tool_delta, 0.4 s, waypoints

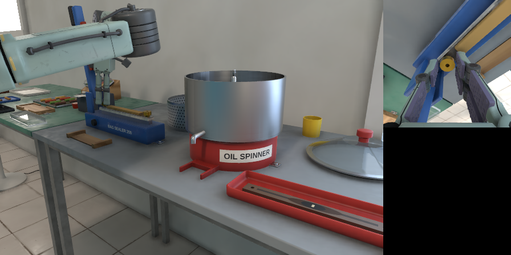R -302 184 985, -12 99 -1, 5 0 -100, 28. Base. Camera 1048, 0 29 96, 100 2 0

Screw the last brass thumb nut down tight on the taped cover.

R501501500504500530472 B500500500
